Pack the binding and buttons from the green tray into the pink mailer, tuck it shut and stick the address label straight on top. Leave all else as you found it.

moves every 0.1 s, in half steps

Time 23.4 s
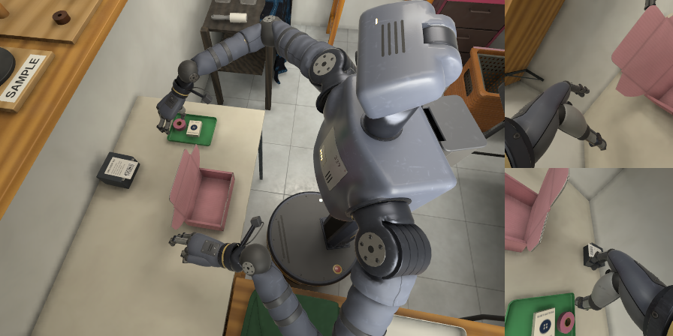C564 R420709395479597509437493423069t515505625i524589625m506589625r490540566l479539559e511656451 L454693277450587494582544463096t515512623i524395624m506394625r491460567l479461560e542687208

R484572575512476503500
R486572575511478505500
R488570575511478507500
R486568573509480507500
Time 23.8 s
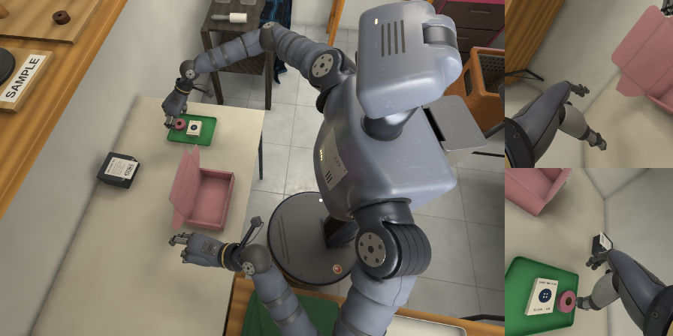C564 R416727414473596513453498412069t515505625i524589625m506590625r490540567l479539559e512661450 L454693277450587494582544463096t515512623i524395624m506394625r491460567l479461560e542687208

R487566565507484507500
R489552543507490507500
R491534523e491512489
R495516509
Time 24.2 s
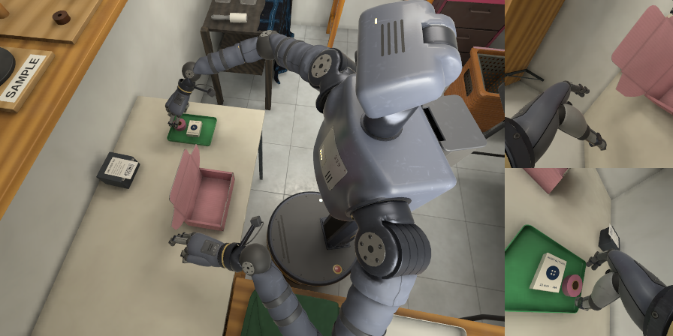C564 R413737422469594514458500409069t515505625i524589625m506590625r490540567l479539559e510667446 L454693277450587494582544463096t515512623i524395624m506394625r491460567l479461560e542687208

hold
hold
hold
R500500500500498500500
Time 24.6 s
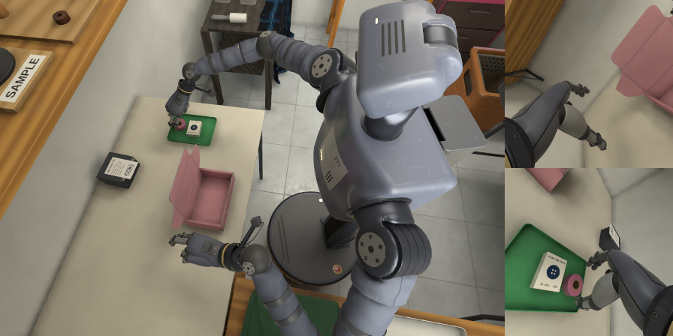C564 R413737423469594514458500409069t515505625i524589625m506590625r490540567l479539559e510667446 L454693277450587494582544463096t515512623i524395624m506394625r491460567l479461560e542687208

R498506500
R494518501
R489534505
R485550506
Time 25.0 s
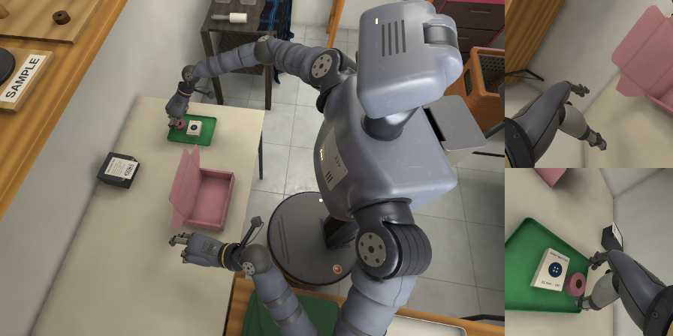C564 R411743424469594514459500409069t515505625i524589625m506590625r490540567l479539559e508669443 L454693277450587494582544463096t515512623i524395624m506394625r491460567l479461560e542687208

R485552506
R487542505
R492528503
R494516501
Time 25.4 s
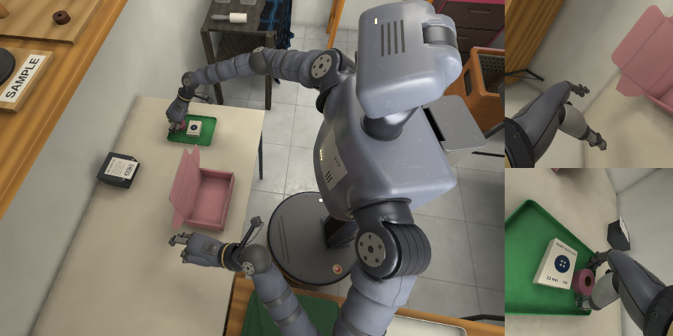C564 R409751424469594514459500409069t515505625i524589625m506590625r490540567l479539559e504675437 L454693277450587494582544463096t515512623i524395624m506394625r491460567l479461560e542687208

R496506502
hold
R500500502
hold
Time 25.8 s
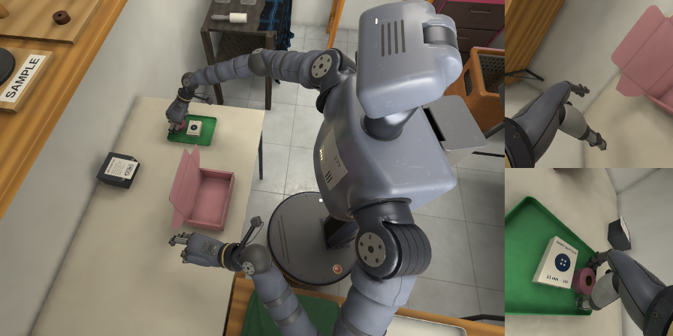C564 R409752425469594514459500409069t515505625i524589625m506590625r490540567l479539559e503676435 L454693277450587494582544463096t515512623i524395624m506394625r491460567l479461560e542687208

hold
Rt500508500i500492500m500492500
Rt500511500i500488500m500488500
Rt500511500i500488500m500488500
Rt500510500m500489500
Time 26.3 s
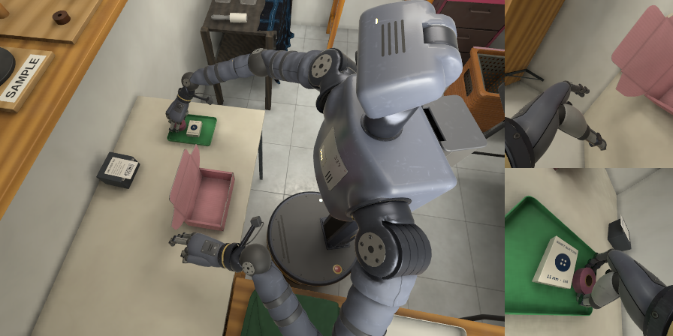C564 R409752425469594514459500409053t515512625i524580625m506581625r490540567l479539559e503676435 L454693277450587494582544463096t515512623i524395624m506394625r491460567l479461560e542687208

Rt500498500i500499500m501500500
Rt500504499i499498499m500499499r500500499
Rt501511498i499495499m500497498r500500497l500500498
Rt501516498i499493499m500494498
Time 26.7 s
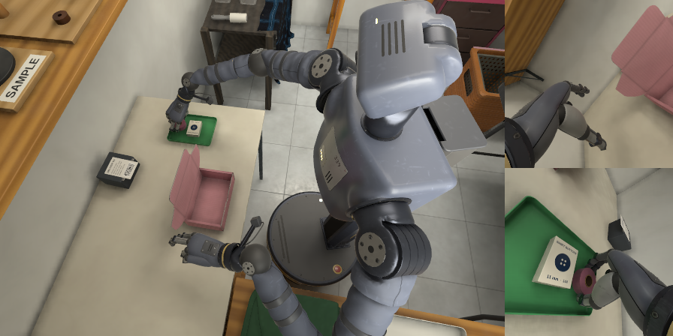C564 R409752425469594514459500409051t515513624i524579625m506578625r490540566l479540559e503676435 L454693277450587494582544463096t515512623i524395624m506394625r491460567l479461560e542687208

Rt501514499m500494499r500500497l501500497
Rt501515499i500491500m500492499r500500497
R502492496i499491499r500500497l501501498
R507478495502500498500i499491499r500500497l500500498
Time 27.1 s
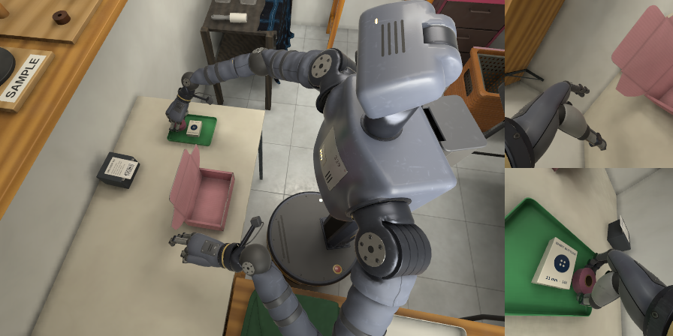C564 R409750424469594514459500409049t515513625i524578625m506577625r490540561l479540555e503675436 L454693277450587494582544463096t515512623i524395624m506394625r491460567l479461560e542687208

R522464484504500496500t500515498r500500497l500500498
R546454467509498493500
R570458451511498491500r500501497l500501498e542446557
R583468443513498491500e539442551
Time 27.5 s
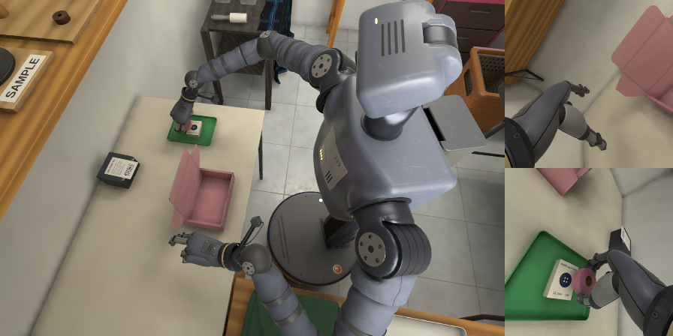C564 R421742417474594521460509409049t515513625i524578625m506577625r490540558l479540553e510667446 L454693277450587494582544463096t515512623i524395624m506394625r491460567l479461560e542687208

R587476439513500489500e534454538
R586480437513502491500t501516498r499501499l500501498
R587482439511502493500
R589480442508504497500
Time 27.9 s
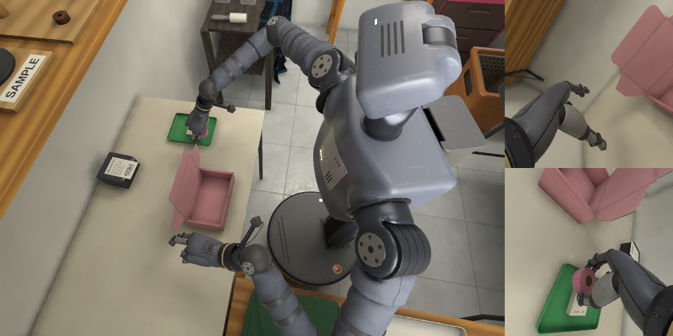C564 R440737404479593531460520411049t515513625i524578625m506577625r490541557l478542551e517658453 L454693277450587494582544463096t515512623i524395624m506394625r491460567l479461560e542687208

R585478439508508499500r500501499
R582476433506510503500
R569476423501512506500
R554478413495514508500
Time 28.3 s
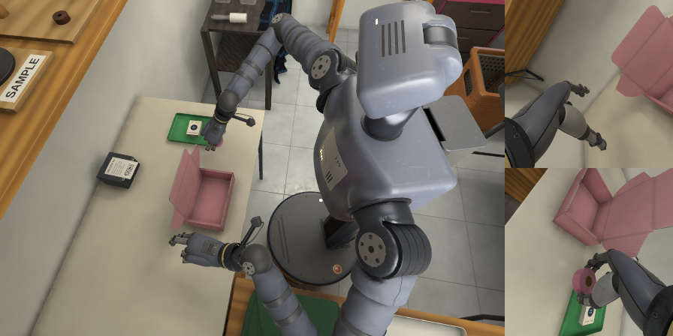C564 R457732389478591535452521415049t515513625i524578625m506577625r490542556l478542551e521657455 L454693277450587494582544463096t515512623i524395624m506394625r491460567l479461560e542687208

R535482405491514509500
R515488399489514509500
R500492395487514507500
R492496394487512507500
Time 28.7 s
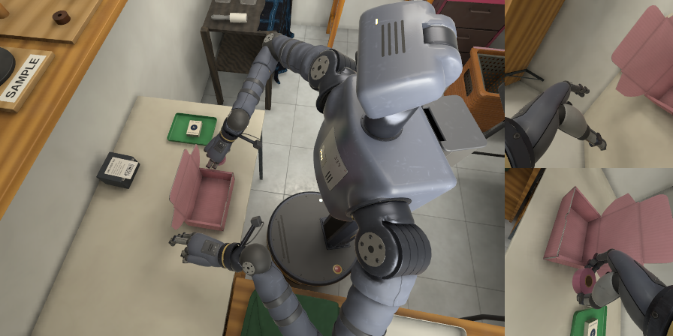C564 R460730366476593529442511419049t515513625i524578625m506577625r490542556l478542551e515670447 L454693277450587494582544463096t515512623i524395624m506394625r491460567l479461560e542687208

R485500398487510507500
R481506403485510506500e461558431
R483512422487508505500
R487516450494504503500
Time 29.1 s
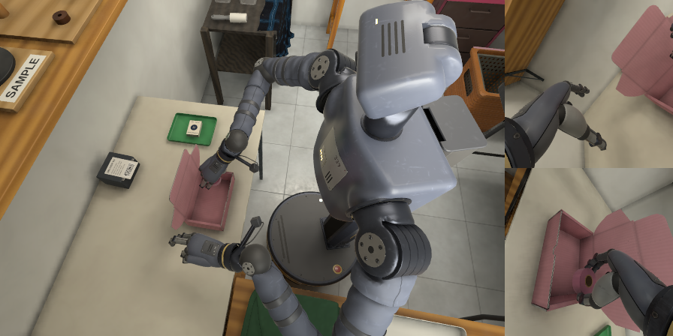C564 R456731347474594523437501423049t515513625i524578625m506577625r490542556l478542551e507683433 L454693277450587494582544463096t515512623i524395624m506394625r491460567l479461560e542687208

R495514475496502502500
R499506492
hold
hold
R500500500
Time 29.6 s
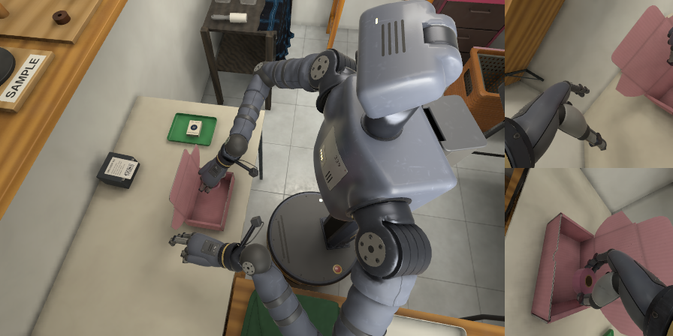C564 R455733345474594522436500423049t515513625i524578625m506577625r490542556l478542551e507686430 L454693277450587494582544463096t515512623i524395624m506394625r491460567l479461560e542687208

R500508500t502516498r500501499
R500524500
R500544500
R500562500
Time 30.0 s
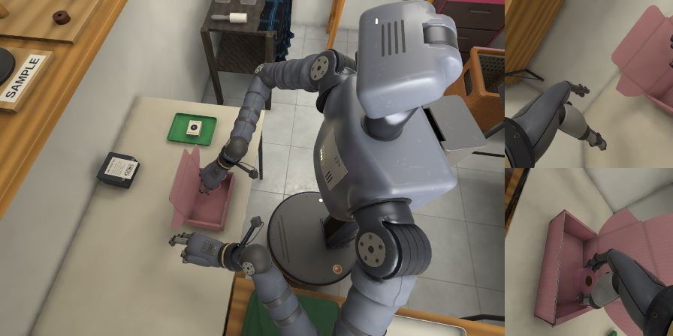C564 R455737345474594521436500423049t516513625i524578625m506577625r490543556l478542551e508687430 L454693277450587494582544463096t515512623i524395624m506394625r491460567l479461560e542687208

R500564500
R500556500
R500542500
R500524500
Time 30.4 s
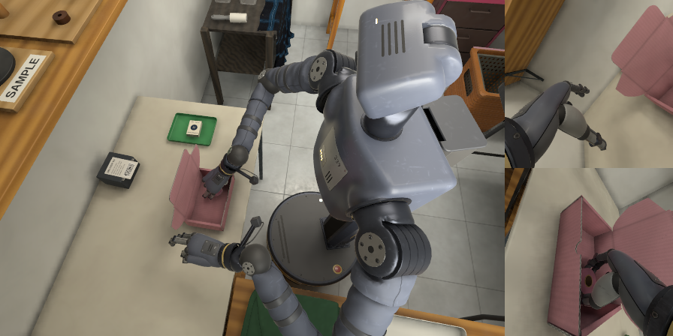C564 R455750345474594522436500423049t516513625i524578625m506577625r490543556l478542551e511691428 L454693277450587494582544463096t515512623i524395624m506394625r491460567l479461560e542687208

R502510500
hold
hold
hold
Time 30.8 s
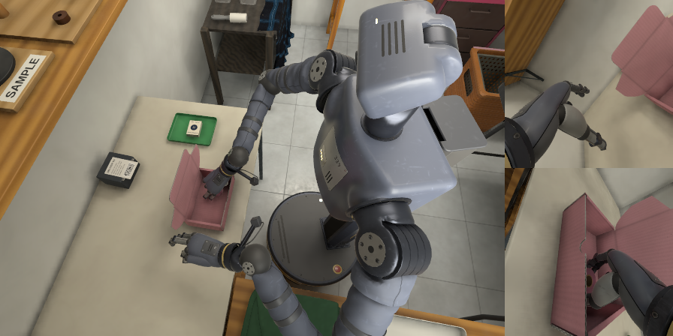C564 R455752345474594522436500423049t516513625i524578625m506577625r490543556l478542551e511692427 L454693277450587494582544463096t515512623i524395624m506394625r491460567l479461560e542687208

Rt500508499i500496499m500497499
Rt499500500i500499500m500499500
Rt500498500i500502500m500502500
Rt500498500i500503500m500503500
Rt500497500i500504500m500504500
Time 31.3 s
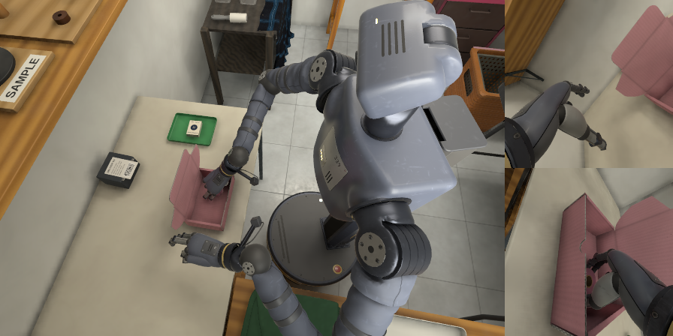C564 R455752345474594521436500423054t515511625i524580625m506579625r490543556l478542551e511692427 L454693277450587494582544463096t515512623i524395624m506394625r491460567l479461560e542687208

Rt500494500i500507500m500508500r500499502l500499501
Rt500496500r500498506l500498505
Rr500499504l500499504
Rr500499503l501498504
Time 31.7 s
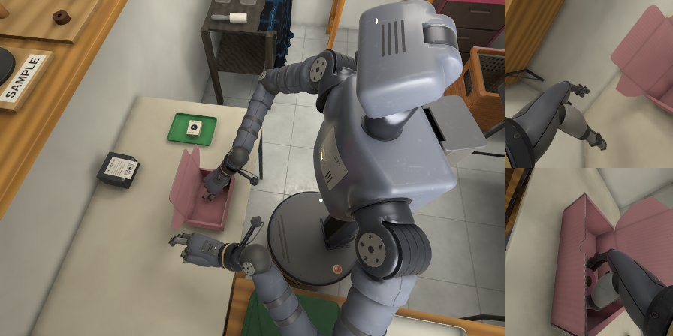C564 R455752345474594522436500423065t515506625i524586625m506586625r490541560l478540554e511692427 L454693277450587494582544463096t515512623i524395624m506394625r491460567l479461560e542687208

Rr500499505l501499504
R500492498l501499504
R500478498r500500504l500501503
R499456492498508498500l500500502
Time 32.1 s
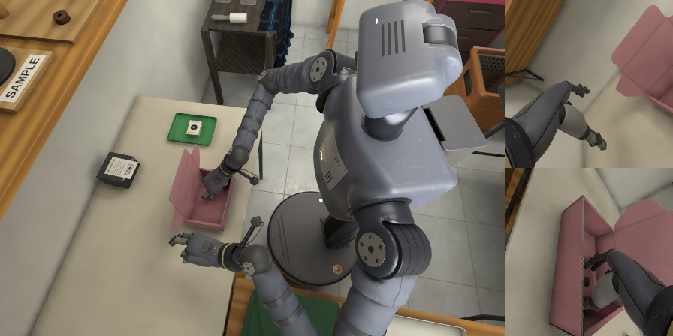C564 R455749344474594521436500423065t515506625i524587625m506587625r490540565l479539559e511691428 L454693277450587494582544463096t515512623i524395624m506394625r491460567l479461560e542687208

R500432480494520495500r500500501e479498486
R505424472491534495500e479508471
R511438477487546492500
R518456498485552488500
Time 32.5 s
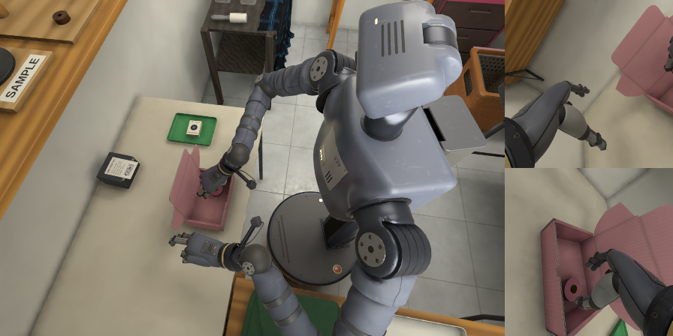C564 R456736340481596520423498437066t515506625i524587625m506587625r490540566l479539560e508693422 L454693277450587494582544463096t515512623i524395624m506394625r491460567l479461560e542687208

R527472531483552486500
R529482564481548486500
R526490589483542486500
R519494601485534488500
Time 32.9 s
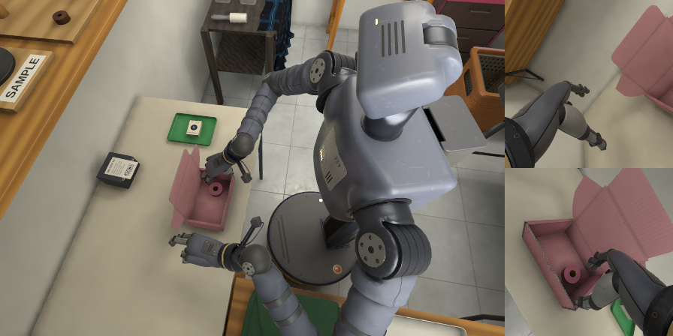C564 R463731352499600510404502474066t515506625i524587625m506587625r490540566l479539560e516694429 L454693277450587494582544463096t515512623i524395624m506394625r491460567l479461560e542687208

R509498604485526490500e550442588
R498500604487522492500e547428588
R486502603487520494500e546420578
R477502600486518498500e541418565
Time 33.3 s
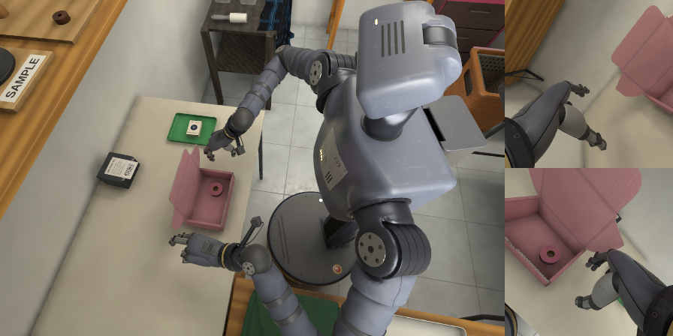C564 R463731374506600498401506491066t515506625i524587625m506587625r490540566l479539560e527679447 L454693277450587494582544463096t515512623i524395624m506394625r491460567l479461560e542687208

R467502599486516500500
R457504596486514500500
R449504593486512500500
R444504588486510502500
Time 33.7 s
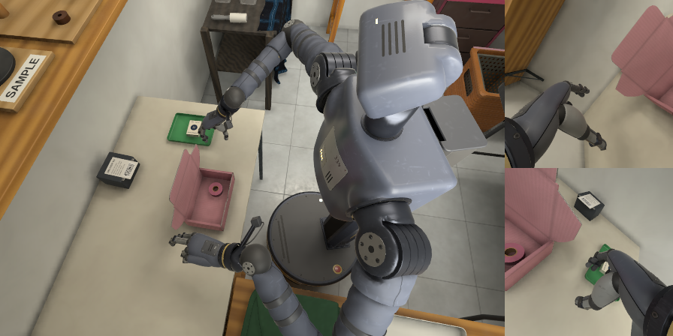C564 R456731393505599488400505501066t515506625i524587625m506587625r490540566l479539560e532663457 L454693277450587494582544463096t515512623i524395624m506394625r491460567l479461560e542687208

R440504584485510504500
R437506581485510506500
R435508579485508506500
R433512575485506504500
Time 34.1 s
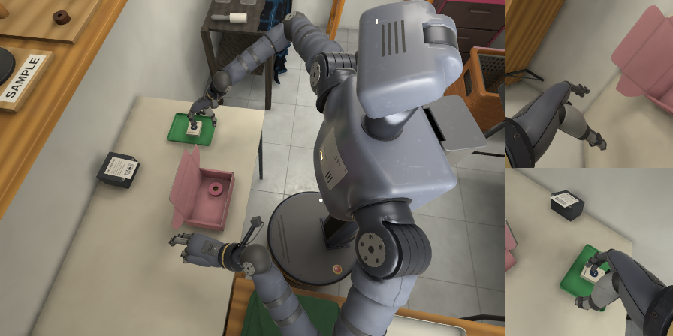C564 R440733413500597475400502508066t515506625i524587625m506587625r490540566l479539560e532659458 L454693277450587494582544463096t515512623i524395624m506394625r491460567l479461560e542687208

R432516569487506505500
R442518552489506505500
R462518532492504503500
R480514514
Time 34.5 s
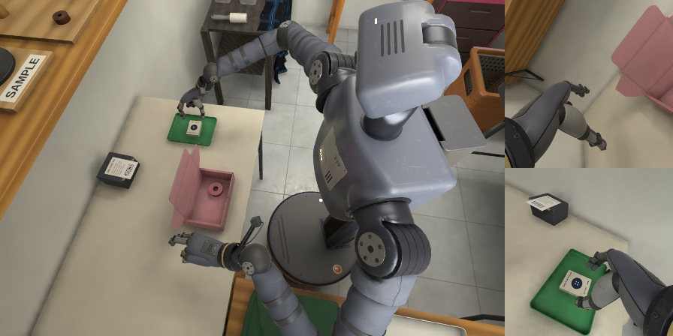C564 R428736424497594466401501511066t515506625i524587625m506587625r490540566l479539560e527665455 L454693277450587494582544463096t515512623i524395624m506394625r491460567l479461560e542687208

R494506503500500502500
hold
hold
R500500500
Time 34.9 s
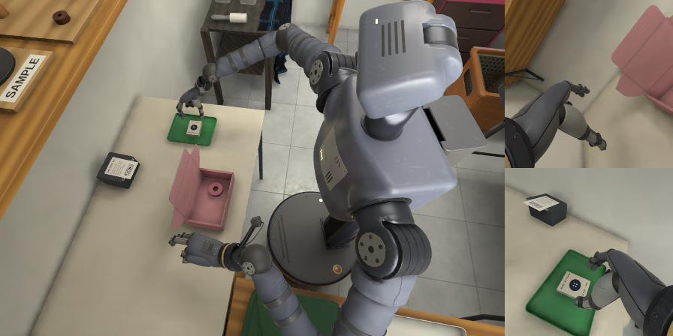C564 R427737425496594466401500511066t515506625i524587625m506587625r490540566l479539560e527666454 L454693277450587494582544463096t515512623i524395624m506394625r491460567l479461560e542687208

R500508498t500499500i500502500m500502500
R499520492
R500534486
R498548484
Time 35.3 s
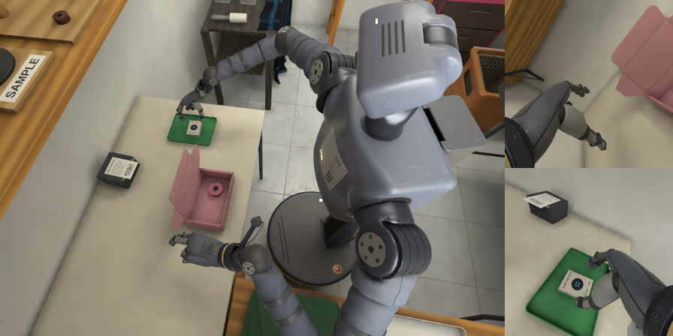C564 R426741423496594466401500511068t515506625i524588625m506589625r490540566l479539560e526669453 L454693277450587494582544463096t515512623i524395624m506394625r491460567l479461560e542687208

R498552482
R498542486
R499528490
R501516494
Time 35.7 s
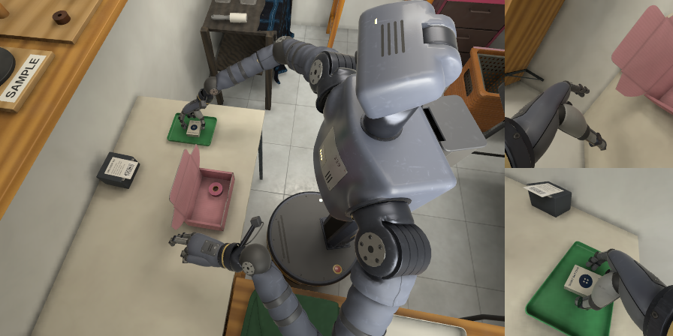C564 R426750420496594466401500511068t515506625i524588625m506589625r490540566l479539560e525675449 L454693277450587494582544463096t515512623i524395624m506394625r491460567l479461560e542687208

R500508496
hold
hold
hold
Rt500507500i500491500m500492500
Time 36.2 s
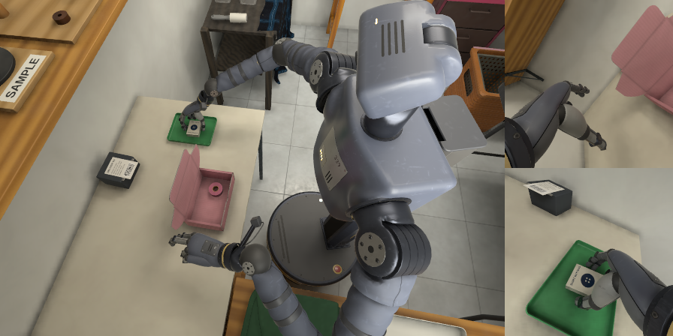C564 R426752419496594466401500511068t515506625i524588625m506588625r490540566l479539560e524676448 L454693277450587494582544463096t515512623i524395624m506394625r491460567l479461560e542687208

Rt500511500i500488500m500488500
Ri500488500m500488500
Rt500510500i500495500
Rt500501500i499499500m500499500
Rt500507499i499497500m500498499r500500498l500501498
Rt501513498i499494499m500495498r500500497l501500497
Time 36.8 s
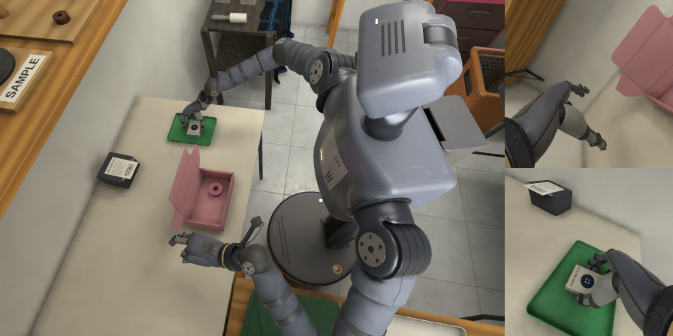C564 R426751419496594466401500511052t515512625i524579626m506579626r490540565l478539559e524676448 L454693277450587494582544463096t515512623i524395624m506394625r491460567l479461560e542687208

Rt501514498m500494498l501501497
Rt501515498i499491499m500491498r500500497l501501497
Rr500500497
R502492498l500500498
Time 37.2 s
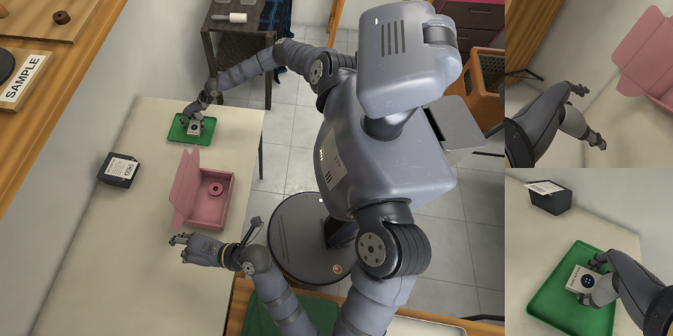C564 R426751419496594466401500511049t515513624i523578625m507578625r490540561l479540555e524676448 L454693277450587494582544463096t515512623i524395624m506394625r491460567l479461560e542687208

R504478496i500492499r500500497l500500498
R516464484
R534454462t501515498m499493499r500501497l500501498
R550454445498502498500
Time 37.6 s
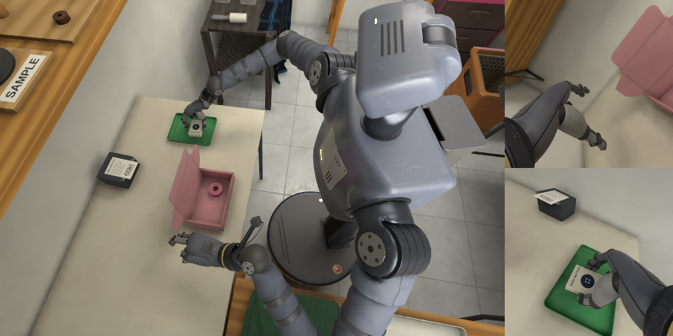C564 R430745415496594466401500512049t515513624i524578625m507578625r490540559l479540553e528671452 L454693277450587494582544463096t515512623i524395624m506394625r491460567l479461560e542687208

R560462432
R565472427r499501499l500501498
R567476427500498500500
R565478425
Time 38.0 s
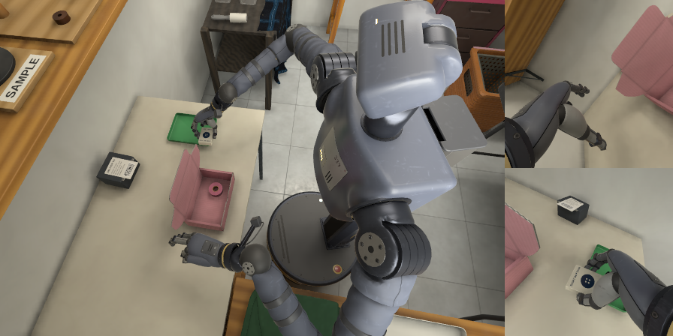C564 R446737398496594466401500512049t515513624i524578625m506578625r490541557l478542551e535668455 L454693277450587494582544463096t515512623i524395624m506394625r491460567l479461560e542687208

R563478423500498500500r500501499
R559478420e513516495
R556478418500498502500
R548480413
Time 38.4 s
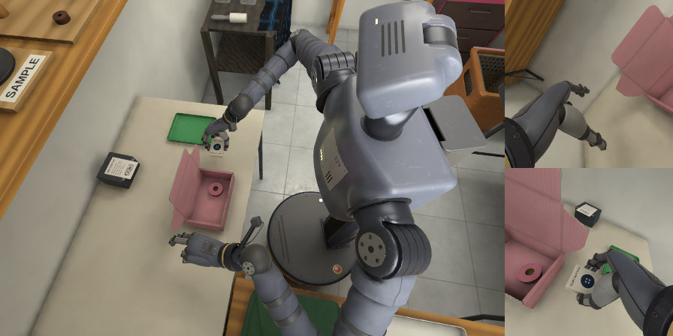C564 R459732380495594466401499511049t515513624i524578625m506578625r490542556l478542551e538672454 L454693277450587494582544463096t515512623i524395624m506394625r491460567l479461560e542687208

R537480407
R525484404500500500500
R513488401
R499492399500502500500
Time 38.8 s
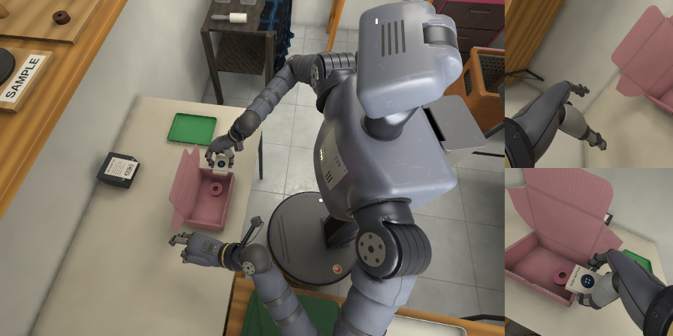C564 R463729359495594466401499511049t515513624i524578625m506578625r490542556l478542551e536689442 L454693277450587494582544463096t515512623i524395624m506394625r491460567l479461560e542687208

R487496400e454574408
R477500401500502500500e448562404
R471504402500504500500e449552400
R468508406498504498500
